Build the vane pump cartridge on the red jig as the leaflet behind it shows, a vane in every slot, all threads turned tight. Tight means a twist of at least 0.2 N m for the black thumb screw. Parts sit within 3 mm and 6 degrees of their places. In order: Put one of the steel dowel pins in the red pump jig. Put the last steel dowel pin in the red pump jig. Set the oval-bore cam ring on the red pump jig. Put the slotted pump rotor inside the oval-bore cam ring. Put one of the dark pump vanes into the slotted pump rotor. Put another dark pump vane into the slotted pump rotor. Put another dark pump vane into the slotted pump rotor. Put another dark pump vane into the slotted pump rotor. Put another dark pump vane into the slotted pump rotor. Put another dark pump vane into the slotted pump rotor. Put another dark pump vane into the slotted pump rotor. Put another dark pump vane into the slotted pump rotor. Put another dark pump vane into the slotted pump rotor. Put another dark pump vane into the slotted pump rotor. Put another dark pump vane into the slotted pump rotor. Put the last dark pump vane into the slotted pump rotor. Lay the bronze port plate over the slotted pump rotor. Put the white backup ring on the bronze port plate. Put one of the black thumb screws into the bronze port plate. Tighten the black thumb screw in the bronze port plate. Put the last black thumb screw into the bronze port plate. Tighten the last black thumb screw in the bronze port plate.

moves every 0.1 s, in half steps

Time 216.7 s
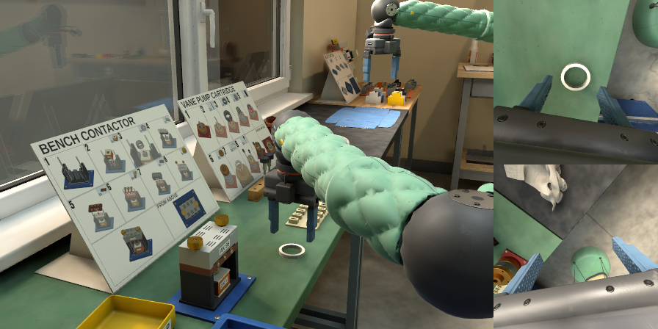C518 R610551637500600499587500548110e735517650 L521609470500600500585500447072e550553346

L504496499
hold
hold
L505496502
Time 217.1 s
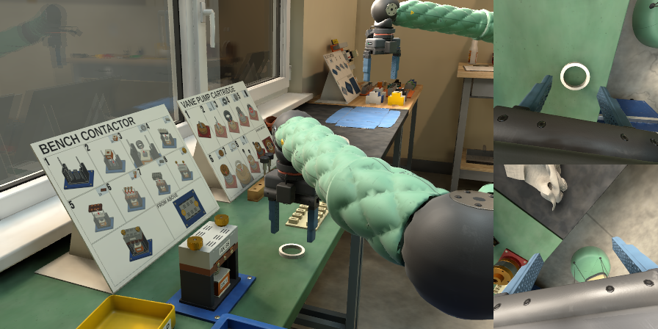C518 R610551637500600500587500548110e735517650 L522609469500600500585500447072e551553346

hold
hold
hold
L502518499
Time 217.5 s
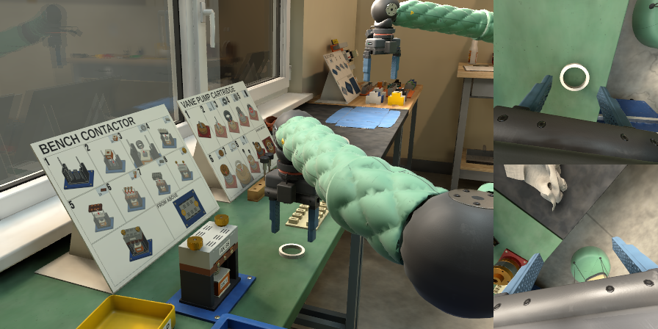C518 R610551637500600500587500548110e735517650 L522609470500600500585500447072e550553346

L502538499
L502542499
L500532500
L502518499
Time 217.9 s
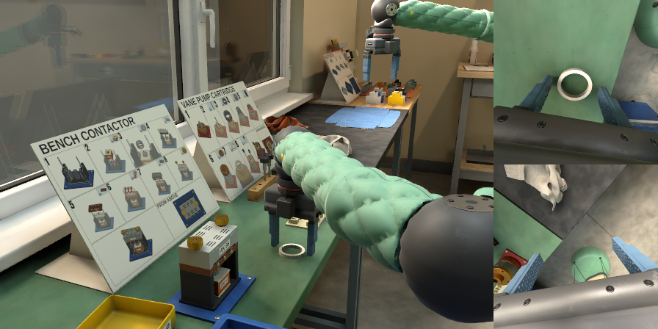C518 R610551637500600500587500548110e735517650 L522617469500600500585500447072e550554346

hold
hold
L502496499498500501476
hold
